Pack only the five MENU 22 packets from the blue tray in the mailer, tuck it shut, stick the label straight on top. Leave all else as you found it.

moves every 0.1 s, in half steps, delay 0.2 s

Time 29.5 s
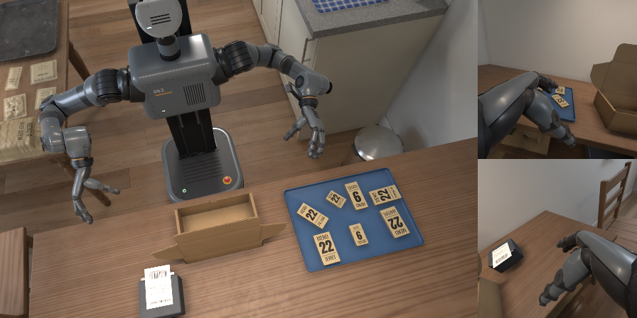C562 R388751347564563457434517426096t517487622i529606624m506607625r482607621e322758447 L545751398453562437437526573096t517513622i529394624m506393625r482393621e527769520

hold
Lm500502500
Lm500519499r501511502
Lm500544486r504542495
Li500501500m500555464r505563468
Lm500542457r504552450
Lm500519469r501525456
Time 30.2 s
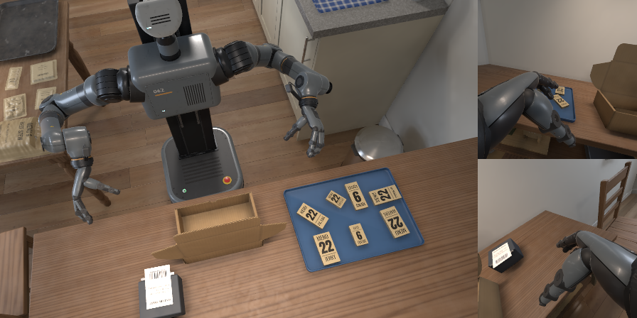C562 R388751347564563457434517427096t517487622i529606624m506607625r482607621e322758447 L545751398453562438438526573080t517513622i529394624m506437610r486436614e527769520

Lm500505486
Lm500502493r500501493
Lm500500495r500499495
Rm500498500
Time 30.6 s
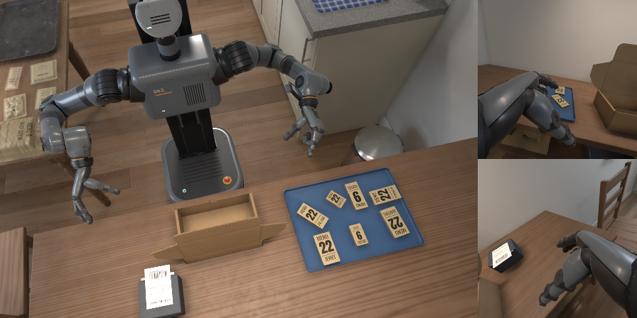C562 R388751347564563457434517427096t517487622i529606624m506607625r482607621e322758447 L545751398453562438438526573071t517513622i529395624m506456578r487461571e527769520

Rm500481499r501490501
Rm500456486r504458495
Ri500499500m500445464r505437468
Rm500458457r504448448
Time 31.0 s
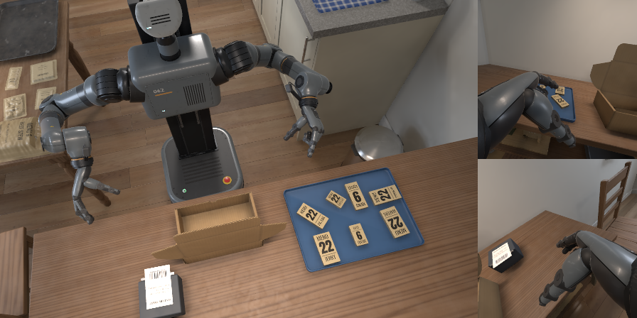C562 R388751347564563457434517427092t517487622i529606624m506585622r483592622e322758447 L545751398453562438438526573071t517513622i529395624m506456575r487460567e527769520

Rm500481469r501476454
Rr500496476
Rm500498493r500500492
Ri500499501m500500495 Li500501501
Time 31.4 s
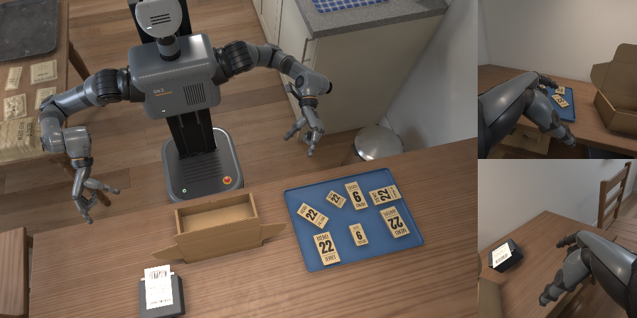C562 R388751347564563457434517427071t517487622i529605624m506544580r487540570e322758447 L545751398453562438438526573071t517513622i529395624m506456575r487460567e527769520

R496500502503506490500t500506502i499489502 L501500498502500501500t500494502i499511502
R491502505508512473500t500511502i498484502 L503500497503502505500t500489502i498516502
R487504507516520454500t500512501i499486500 L504500495507504508500t500488501i499513500
R484504507523526439500t500512500i499491499 L502500494508504509500t500489500i500503499
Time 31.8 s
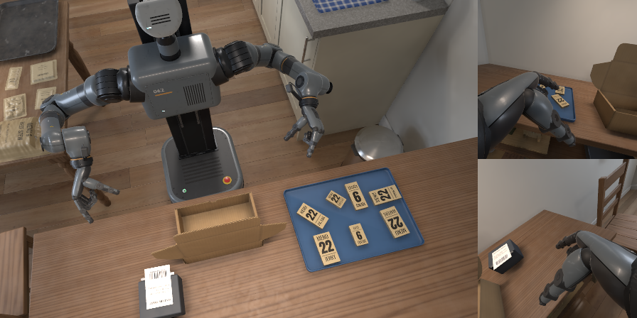C562 R387751347568558455433525430061t517492623i528595626m506544575r487540567e323760449 L545751398451562439437524574061t517508623i528405626m506456575r487460567e529769519

R482504509529530431500t500510500i499491500 L503498493508504512500t500497500i500501500
R485504509532530431500t500512500i499488500 L505500491512504514500t500499500i500501500
R488504508535528434500t500512500i499488500 L505500491514504514500t500496500i500506500m500500499r500500499
R489504507540528434500t500510500i499490500 L505500491514504514500t500498500i500501500m500501500
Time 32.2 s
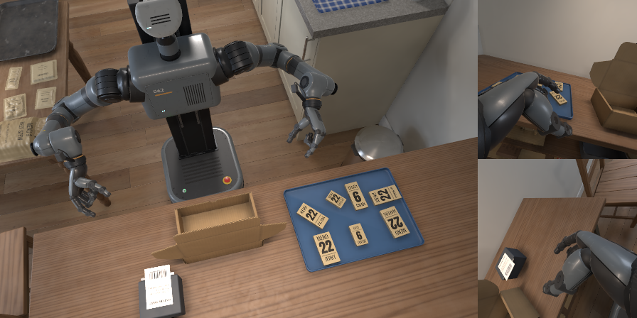C562 R384751349580531449444569454040t517507624i527581625m506544575r487540567e329769452 L546751396444562445438513578050t517499624i527410625m506456575r487460567e535766517

R491502508543528437500t500509500 L503500493514502514500t500495500i500504500
R494502508544528438500t500508500 L503500493514502514500t499500500i500498500m500500501
R494502508546530439500t500501500i500494499r500500499e517520488 L505500491516502513500r500500501
R494500508548530441500t501513498i499484496m500500497r500500497e517520488 L505500491516500513500t500501500
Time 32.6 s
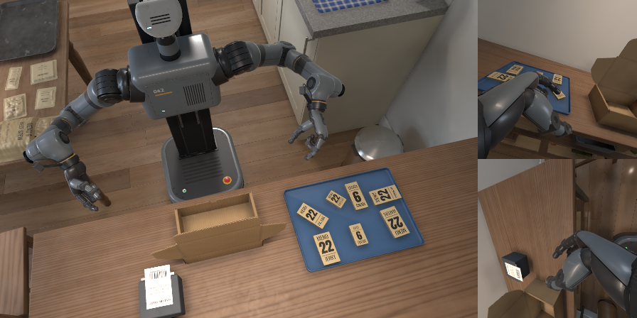C562 R382751351578509438480597489023t517518624i526572625m506544575r487540567e333774451 L546751395436561453439498579043t517495624i527414625m506457575r487460566e542761514

R495498506548530444500t500500499i500499500m500499500r500501500e513514490 L505500491514500511500
R497498507549532445500t500501500i501506501r500500501e512510494 L503500493512500510500
R495498509549534445500e514512498 L504500495511500509500
R495498509549536445500 L504500495508500506500
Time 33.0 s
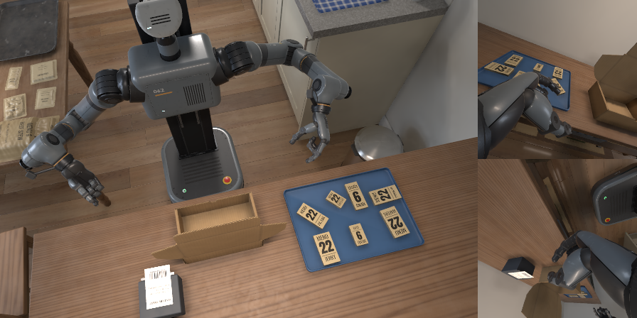C562 R380750352564503423525593525016t517523623i525567624m506543574r487540566e337778450 L547751393431560460440484579046t517496624i527412625m506456575r487460567e548756511

R495496509548536446500i500501500m500501500
R494494511547538445500
R492494514545540444500
R490494515544538443500
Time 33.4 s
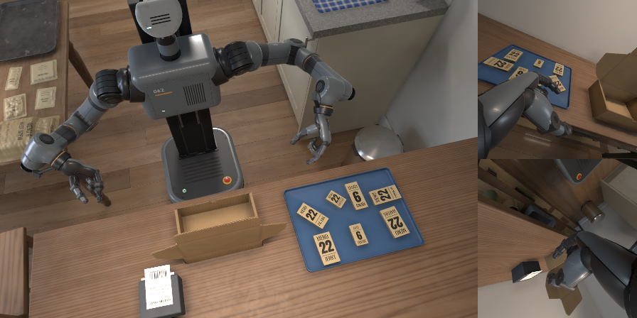C562 R378750353543512411568561541019t517522624i526571625m506544575r487540567e340781451 L547751393429560462441479578046t517496624i527412625m506456575r487460567e550754510

R488492518540536440500 L500500500
R482492519540532437500
R479492519535524446500e530516524
R481494518528514459500
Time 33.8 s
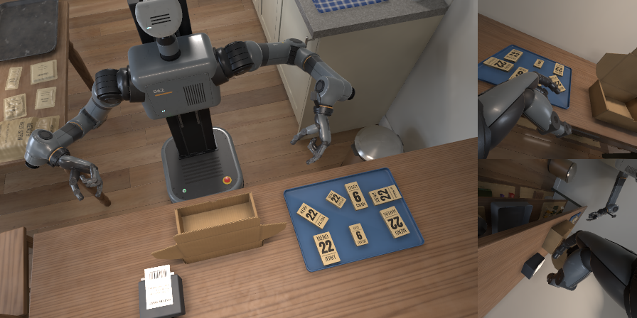C562 R375749357527526407595510530019t517522624i526571625m506544575r487540567e346784458 L548751393429560462441479578046t517496624i527412625m506456575r487460567e550754510

R488496511517508473500
R495498503507504488500
hold
hold
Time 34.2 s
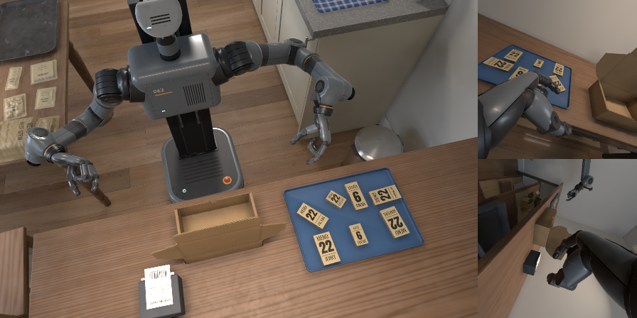C562 R372748360527533409596485523019t517522624i526571625m506544575r487540567e349786460 L547751393429560462441479578046t517496624i527412625m506456575r487460567e550754510

hold
B505500506
B517500520
B532501539
R505504491 L505504494 B544502555
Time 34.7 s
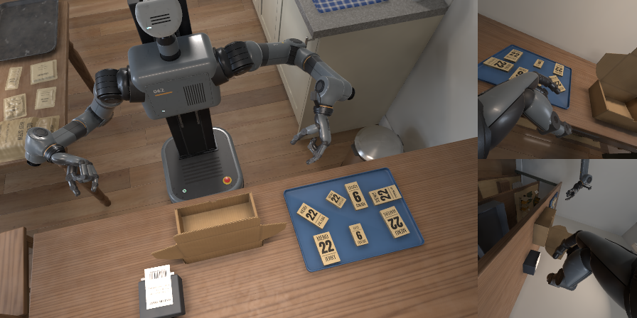C562 R373748358527533410596485524019t517522624i526571625m506544575r487540567e350786456 L548751393430560461440480578046t517496624i527412625m506456575r487460567e550754509

R508502491502498501500 L505504497 B550503561
B549503558
B541502548
B528501532
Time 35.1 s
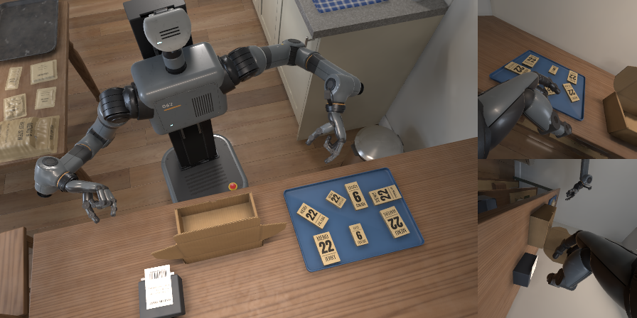C562 R400748330542533416591485540019t517522624i526571625m506544575r487540567e361785421 L567751393437560451428479567046t517496624i527412625m506456575r487460567e548754509

R495498506 L497498503 B513501513
R492498507498502499500 L496496502
hold
hold
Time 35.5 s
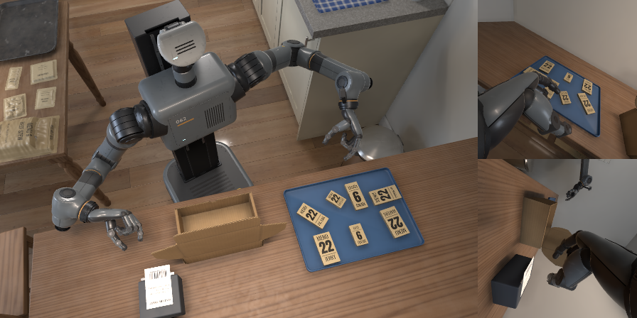C562 R415748317549534420587485547019t517522624i526571625m506544575r487540567e367785410 L576751394441560446423479560046t517496624i527412625m506456575r487460567e548754508

hold
L501502498
hold
hold
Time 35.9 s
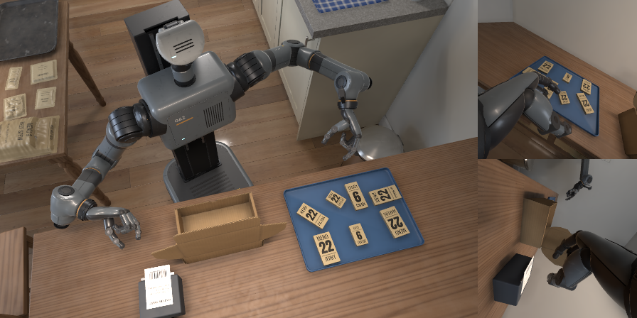C562 R414748318548533419587485546019t517522624i526571625m506544575r487540567e367786410 L576751394441560446423479561046t517496624i527412625m506456575r487460567e548754508

hold
hold
L498504480499492514500t500502500i500498500 B500500500
L494508459498484534500
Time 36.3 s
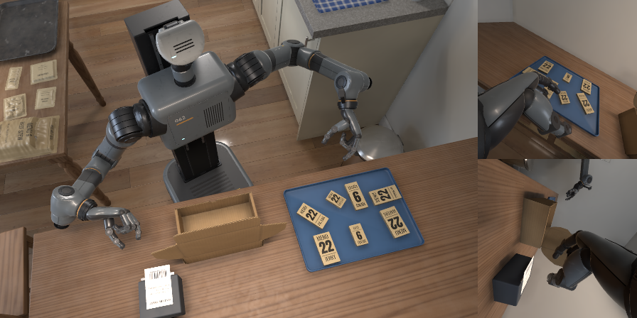C562 R414748318548533419587485546019t517522624i526571625m506544575r487540567e367786410 L576751394441560446423479561046t517496624i527412625m506456575r487460567e548754508

L493512448499474553500i500498500
L494512444500466567500
L491512444503462577500
L491512447507460577500
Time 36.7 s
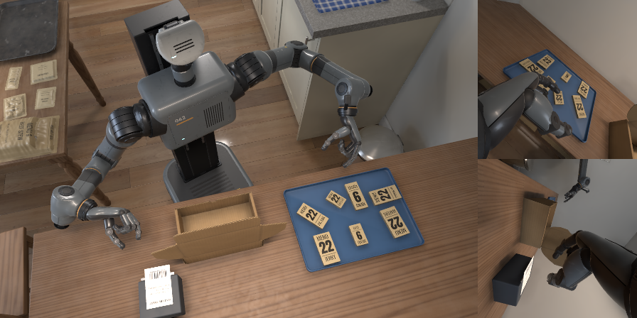C562 R414748318548533419587485546019t517522624i526571625m506544575r487540567e367786410 L574752385435540436425456549048t517498624i528410625m506456575r487460567e553753504

L490512446511460578500
L490512446514460578500
L490510446518462576500
L489508447521462576500
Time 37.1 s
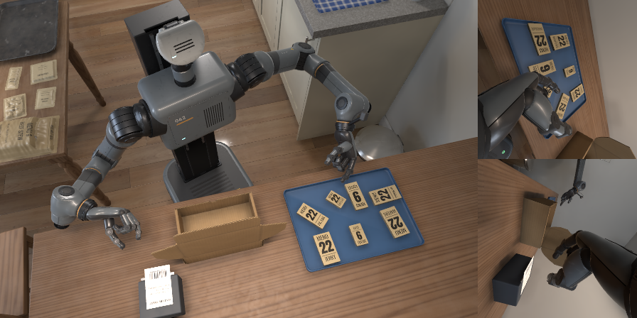C562 R414748318548533419587485546019t517522624i526571625m506544575r487540567e367786410 L572754372442508419452416525049t517498624i528409625m506456575r487460567e559750499

L487508446524460576500e540456460
L488508444527460575500
L488506444531462573500
L488506442532462572500
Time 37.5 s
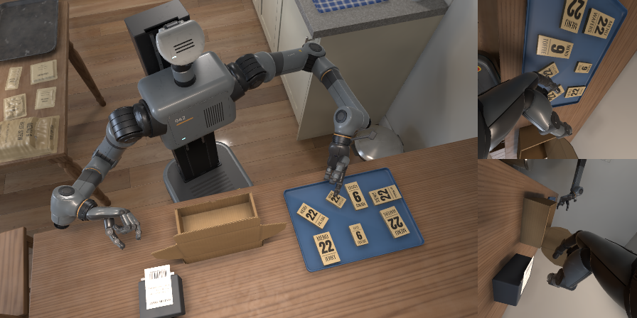C562 R414748318548533419587485546019t517522624i526571625m506544575r487540567e367785410 L570756360468498405503400502049t517498624i528409625m506456575r487460567e568742489

L488504442535460569500
L488504442537460568500
L489504440541458567500
L488504439543458565500
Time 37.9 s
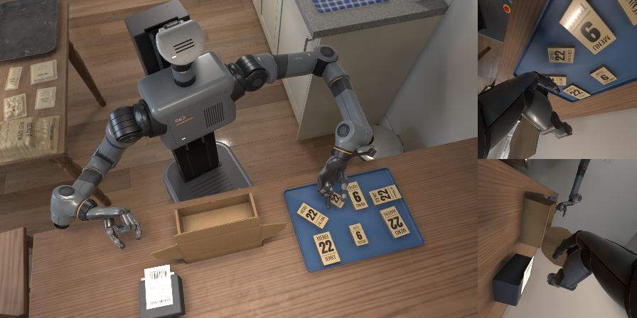C562 R414748318548533419587485546019t517522624i526571625m506544575r487540567e367785410 L569757347496513401555417487049t517498624i528409625m506456575r487460567e575736474

L487506436542456562500
L487508436544456561500
L489510437544454561500
L490514438543452558500
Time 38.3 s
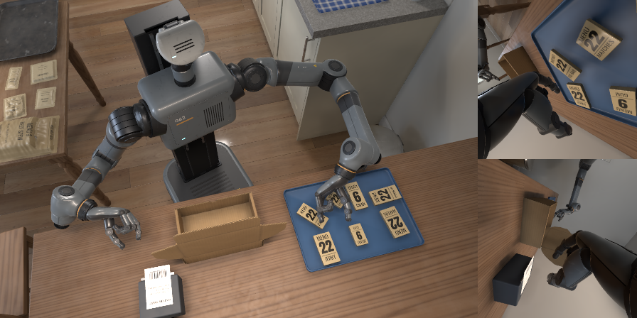C562 R414748318548533419587485546019t517522624i526571625m506544575r487540567e367785410 L567760334513546412590457491049t517498624i528409625m506456575r487460567e578736454

L492522440544450553500
L493532445542452549500
L494540462532462536500
L498540480521474522500
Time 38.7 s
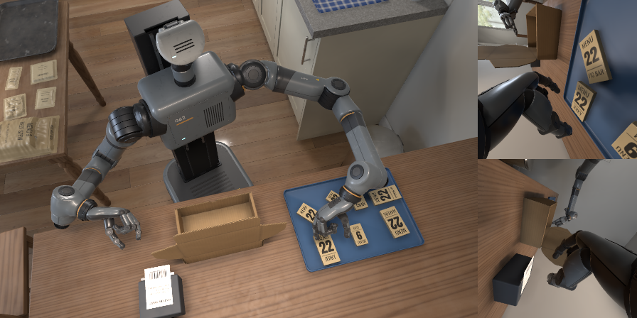C562 R414748318548533419587485546019t517522624i526571625m506544575r487540567e367785410 L566765322514578439598497518049t517498624i528409625m506456575r487460567e576737435

L501524493510486510500
L500508500
hold
hold
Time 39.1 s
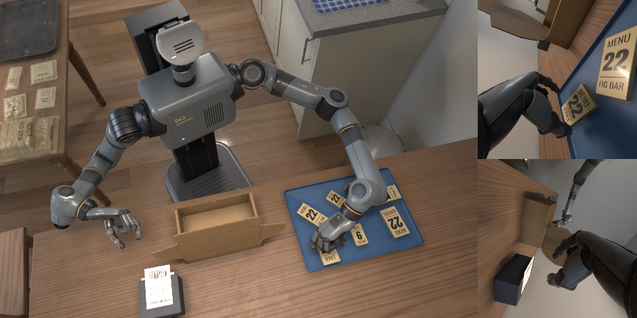C562 R414748318548533419587485546019t517522624i526571625m506544575r487540567e367785410 L565772318510588453593508535049t517498624i528409625m506456575r487460567e574738431

hold
L502504504
L502506507
L501508508
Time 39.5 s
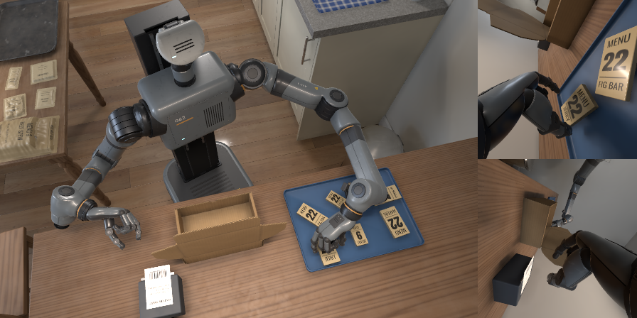C562 R414748318548533419587485546019t517522624i526571625m506544575r487540567e367785410 L565773318511587453594507535049t517498624i528409625m506456575r487460567e574738431

L501508508
L501508506
L500508500
L500510500
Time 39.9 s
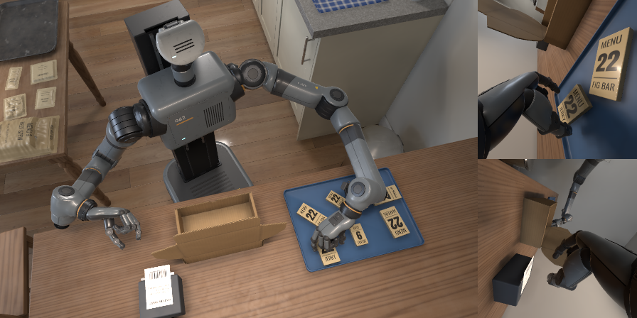C562 R414748318548533419587485546019t517522624i526571625m506544575r487540567e367785410 L565774320511587453594507535049t517498624i528409625m506456575r487460567e575739433

L500512500
L500510500
L500510500
L500510500
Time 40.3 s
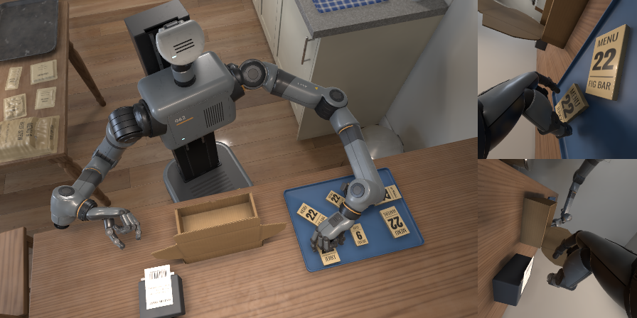C562 R414748318548533419587485546019t517522624i526571625m506544575r487540567e367785410 L565777320511587453594507535049t517498624i528409625m506456575r487460567e574740433

L500510500
L500510500
L500510500
L500508500
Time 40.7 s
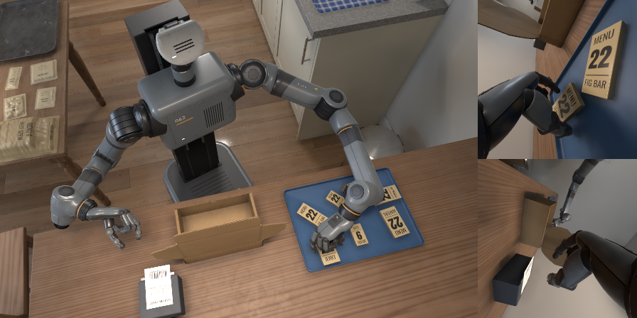C562 R414748318548533419587485546019t517522624i526571625m506544575r487540567e367785410 L565779320511587453594507535049t517498624i528409625m506456575r487460567e574741433

L500508500
L500510500
L500500500
Lt501500500
